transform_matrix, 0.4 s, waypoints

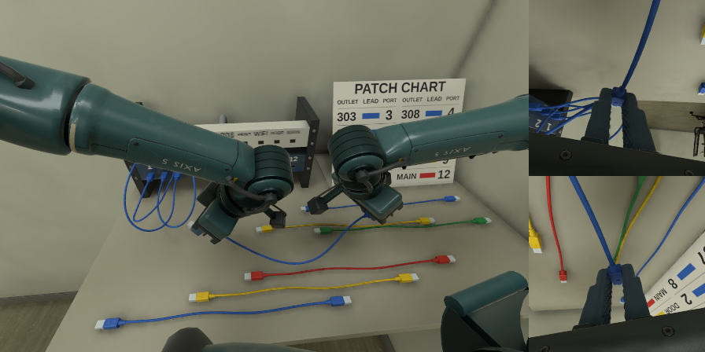R 340 -327 102, 11 -52 -85, 98 20 0, 13. L 407 11 103, 37 53 -76, -81 58 1, 13. Base. Head -17 39. Camera 111 -25 444, 74 -23 -63, -30 -95 0
right matrix: -0.167 0.980 0.110 0.340 0.831 0.200 -0.520 -0.327 -0.531 0.004 -0.847 0.102; gripper: 0.013
left matrix: -0.452 -0.811 0.372 0.407 -0.615 0.585 0.528 0.011 -0.646 0.010 -0.763 0.103; gripper: 0.013
base: 0.000 0.000 0.000
head: -0.301 0.681

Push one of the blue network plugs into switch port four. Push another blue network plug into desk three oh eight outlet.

right matrix: -0.521 0.791 0.320 0.379 0.676 0.611 -0.411 -0.246 -0.521 0.002 -0.854 0.160; gripper: 0.007
left matrix: -0.676 -0.472 0.566 0.429 -0.356 0.882 0.309 0.036 -0.645 0.008 -0.764 0.160; gripper: 0.008
